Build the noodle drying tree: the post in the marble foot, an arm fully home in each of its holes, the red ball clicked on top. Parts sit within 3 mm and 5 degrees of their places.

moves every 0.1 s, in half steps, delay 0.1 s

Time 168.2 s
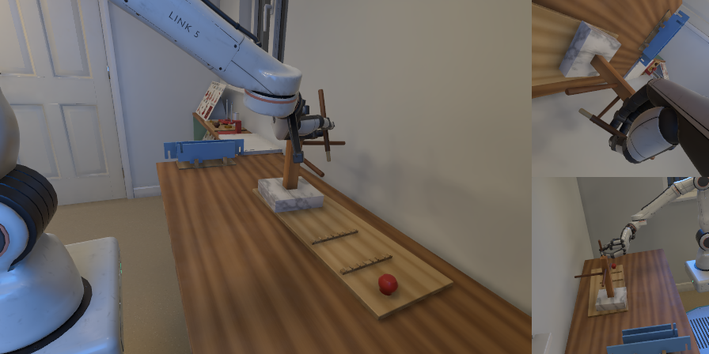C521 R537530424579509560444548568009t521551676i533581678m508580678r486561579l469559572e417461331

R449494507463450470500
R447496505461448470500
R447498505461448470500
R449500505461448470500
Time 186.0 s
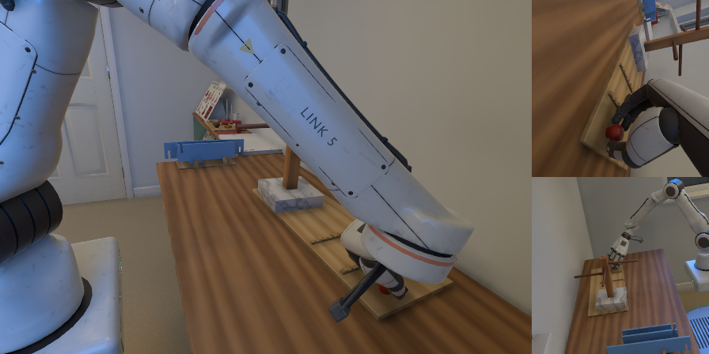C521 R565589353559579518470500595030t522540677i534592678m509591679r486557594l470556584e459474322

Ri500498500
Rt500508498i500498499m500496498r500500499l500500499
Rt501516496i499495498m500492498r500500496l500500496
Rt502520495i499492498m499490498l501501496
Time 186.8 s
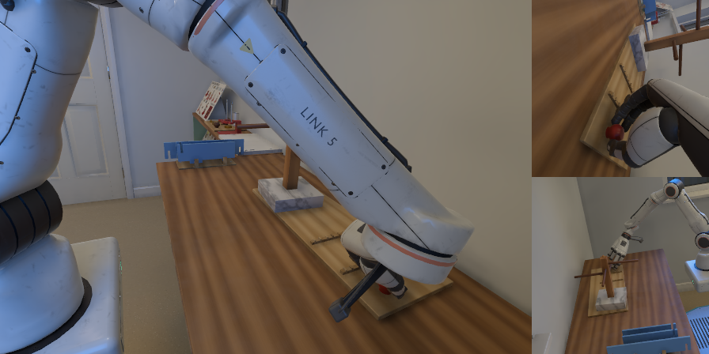C521 R565589353559579518470501595026t521542676i534591678m508589678r486557588l470557578e459474322

R498496500r500501496l500501497
R490476497
R484452498t501514496i499493498m500493497r500501496l500501497
R478436514500496500500t501512497i499494498m500493498l500501497
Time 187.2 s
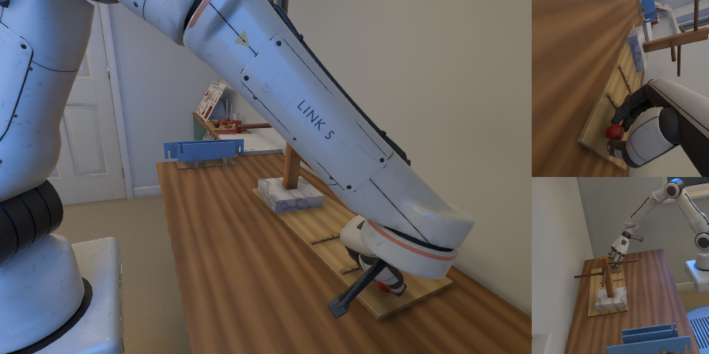C521 R564586353559579518470501595026t521543676i534591678m508589678r486558583l470558575e458473323

R476432534500492500500r499501497
R472426559500488500500t501514496i499493498m500493497r499502498
R468418579500484500500t501516496i499492498m500492497
R465418591500482502500t501514496i499493498r500502499
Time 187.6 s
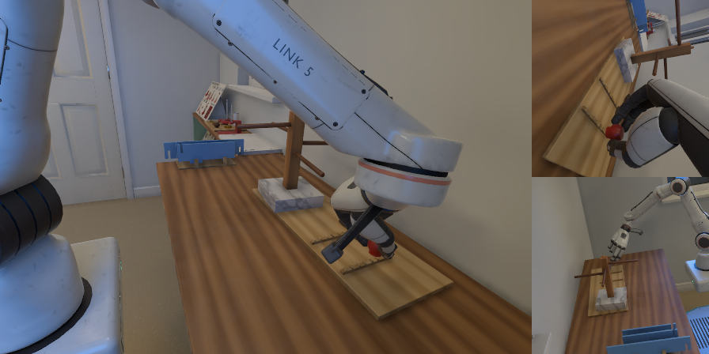C521 R558570362558579522464501593026t521542676i534591678m508589678r486560580l469559572e448468326

R466418593500482502500t502516496i498492498
R466420593500482500500t502517496m500491497
R466424593502482500500
R466422597504484500500
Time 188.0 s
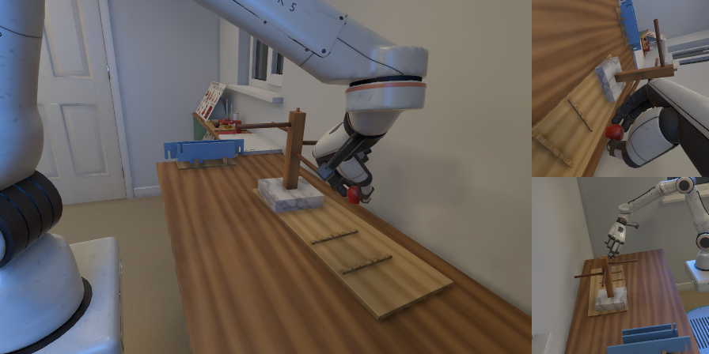C521 R551553383554579528452502588026t522543676i534591678m509589678r486561579l469559572e439465330

R466424595504484500500m500491496
R464424597502484500500
R462426597502484500500
R460426596504484500500
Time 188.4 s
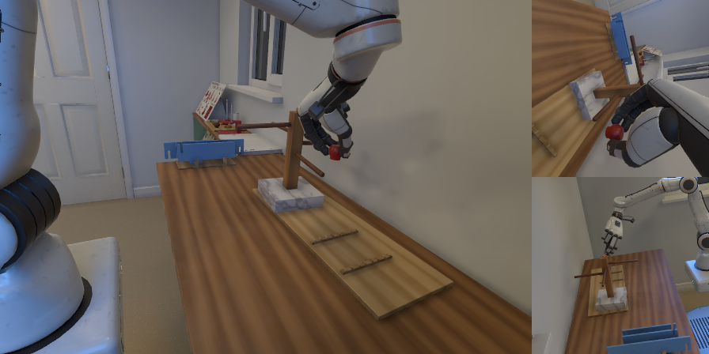C521 R543536405551579534442502582026t522543677i534591678m509589678r486561579l469559572e434464334

R460430594504484500500
R462430597502484500500
R462430599502486502500
R462434595502486502500
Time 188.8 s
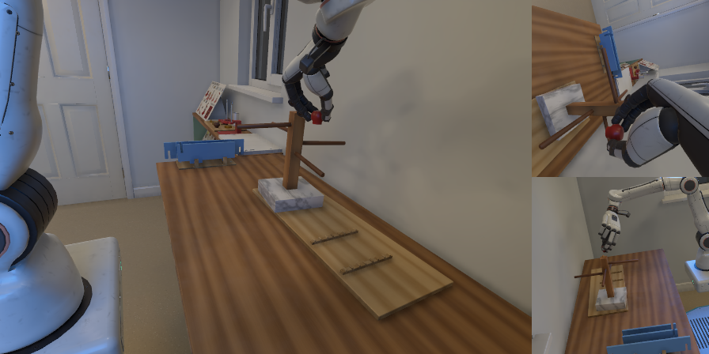C521 R533521427546579540433501575026t522543677i534591678m509589678r486561579l469559572e434464338

R463440589504486500500
R468456575504490498500
R474474556504492498500
R485502529
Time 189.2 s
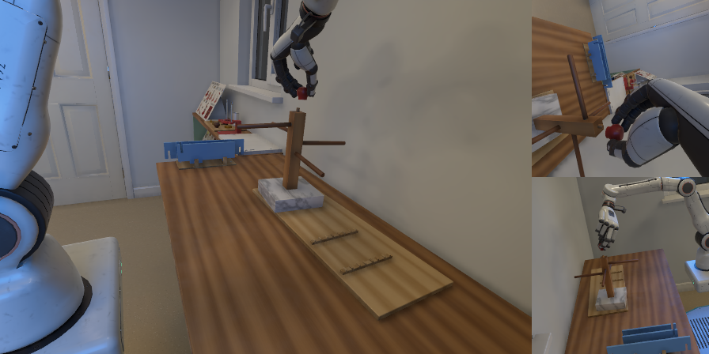C521 R526509445543579544428501569026t522543677i534591678m509589678r486561579l469559572e437466344

R495522508
R500520498
Rt500511497i499494498m500493497
hold
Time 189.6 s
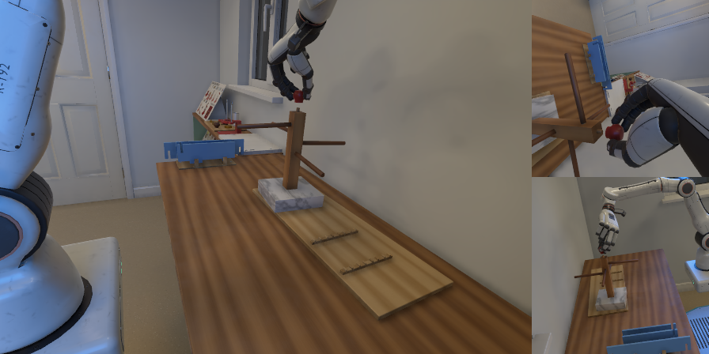C521 R524513448542579545427500568026t522543677i534591678m509589678r486561579l469559572e438466345

hold
Ri499495499
hold
R498498496
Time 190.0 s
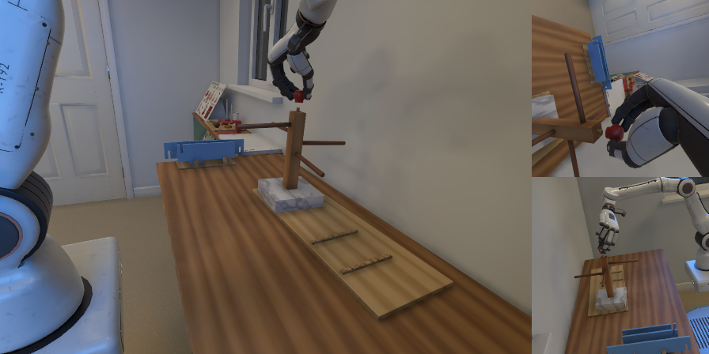C521 R524512448542579545427500568027t521542677i534591678m509588677r486561579l469559572e438466345

R499498494
hold
hold
hold
R498506498502500498500
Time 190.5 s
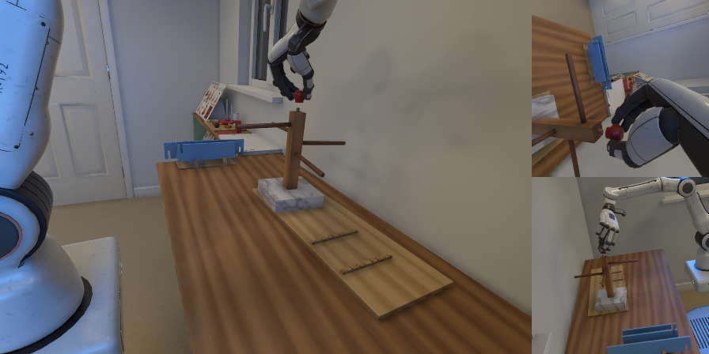C521 R524513448542579545427500568027t521542677i534591678m509588677r486561579l469559572e438466344

R496514498
R496516498
R498512498
R498512498
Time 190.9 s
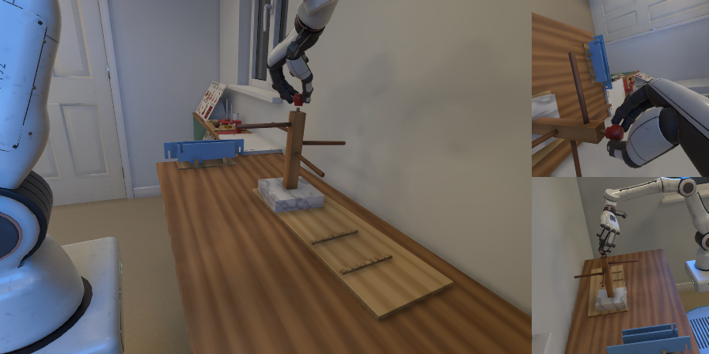C521 R524515448543578546427500568027t521542677i534591678m509588677r486561579l469559572e437466344

R498510498
R498506498
hold
hold
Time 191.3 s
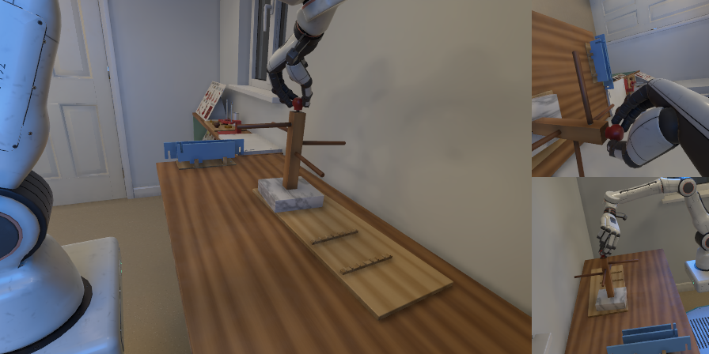C521 R524518448543578546427500568027t521542677i534591678m509589677r486561579l469559572e437466344

hold
R498504498
R498508498
R498512498
R500510498
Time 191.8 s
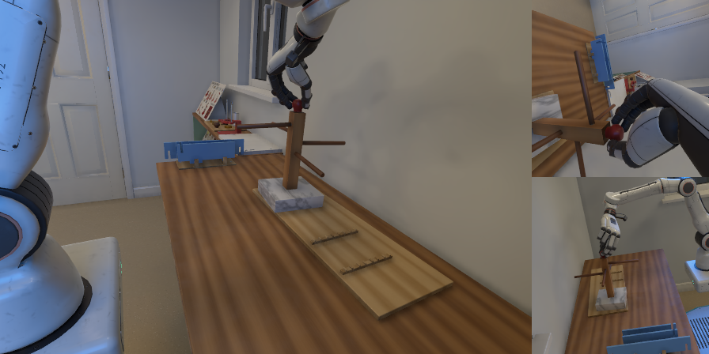C521 R524519448543578546427500568026t521542677i534591678m509588677r486561579l469559572e437466344

R500510498t501514496m500493497
R500508498t501516496i499494498m500492497
R500502498t501518495i499493498
R500498498
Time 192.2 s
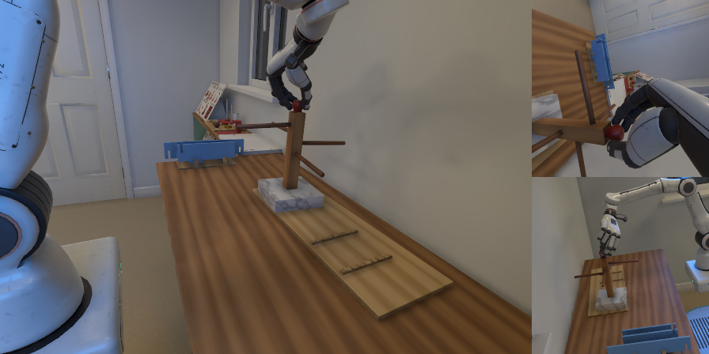C521 R524519448543577547427500568026t521542677i533590678m509588677r486561579l469559572e437466344

R500492498
R498488498
R498488498
R498490496500500498500
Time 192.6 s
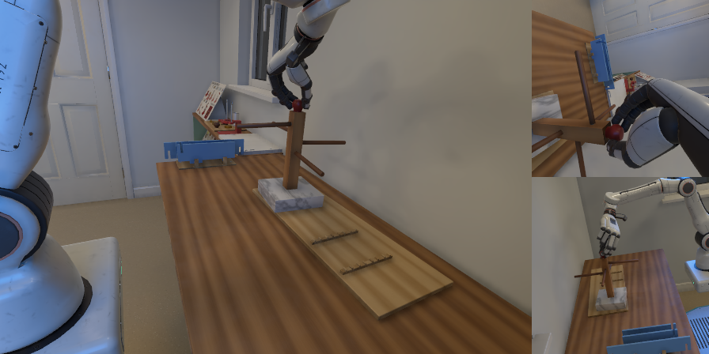C521 R524519448542578546427500568026t522542676i534591678m509588677r486561579l469559572e437466344

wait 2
R498496498
R498498498
R498502498
R498504496500498500500
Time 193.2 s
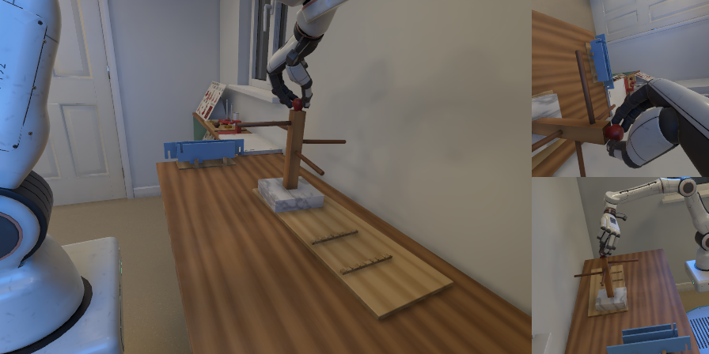C521 R524518448543578546427500568026t522542676i534591678m509588677r486561579l469559572e437466344

R498502496
hold
hold
R496496496t500512497i499495499m500494498
Rt500503499i500499499m500498499
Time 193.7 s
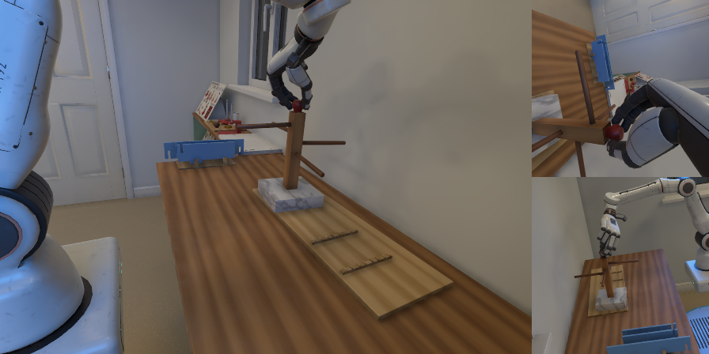C521 R524519448542578547426500567026t522542676i534591678m509588677r486561579l469559572e437466344

R496494496t500499500i500501500m500501500
R496492496t500499500i500501500m500501500
R489476487t499499500i500502500m500502500
R482458478t500498500i500502500m500503500
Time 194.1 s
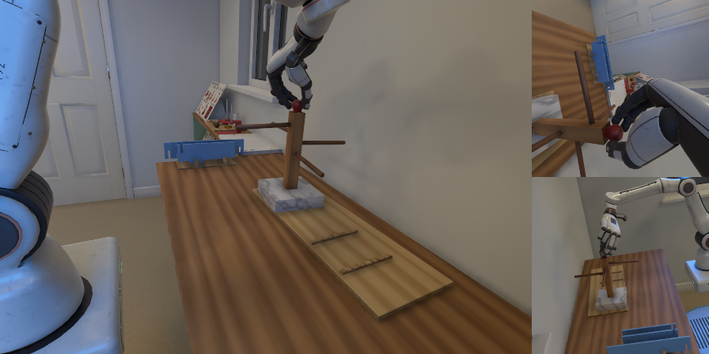C521 R524518448542578547426500567030t523540677i534592678m509589677r486561579l469559572e437466344

R473440469t500494500i500506500m500508500r500499502l500499502
R471432467t499492500i500507500m500510500r500499505l500498505
R473440471r500498505l501496506
R480456478i500503500m500504501r500498509l501498507
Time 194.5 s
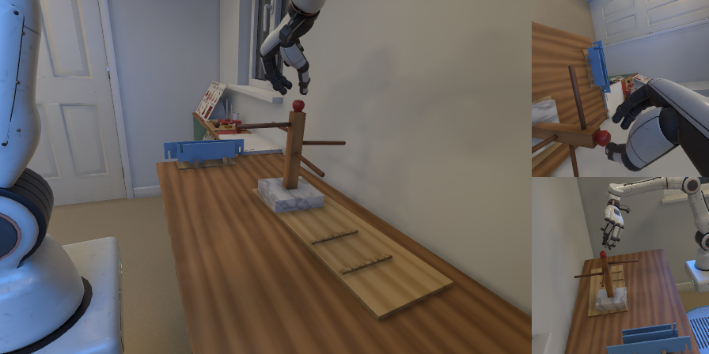C521 R519507442543577547426500567042t522534677i534598678m509597677r486560582l469558574e431464340

R489476487
Rr499501505l500501504
Rr500500503l501500502
Rr500500503l501500502
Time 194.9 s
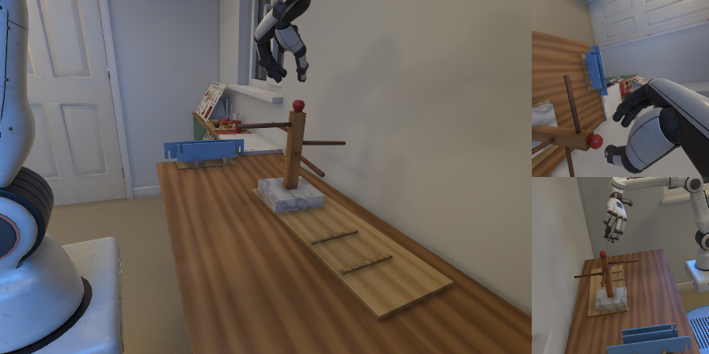C521 R516501439542578547426500567048t521531677i534601678m509601678r486558591l469556582e428463338

R504500498502500502500t500503500i500498500m500497500r500499502l501499502
R524506504505506513500t500509500i500492500m500491500
R551514509508512525500t500512500i500489500m500487500
R581526516514516540500t500511500i500489500m500488500
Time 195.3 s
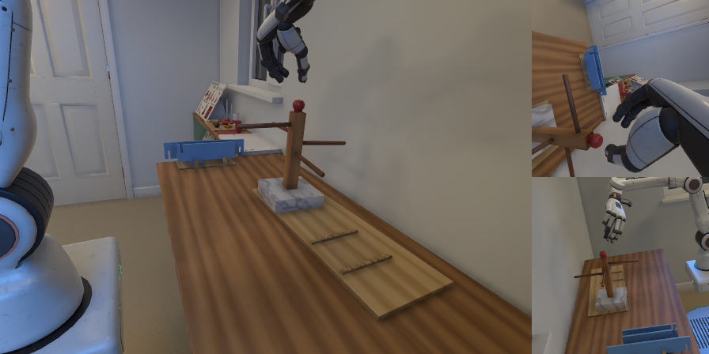C521 R518501440540578547427496569041t521535677i534598678m509598678r486557593l470555584e431463339

R600536520519520552500t500504500i500495500m500494500
R603556519518520558500t500503500i500495500m500497500
R593574516516516558500t500501499i500499500m500498499
R569592511514512556500t500501500i500499500m500499500
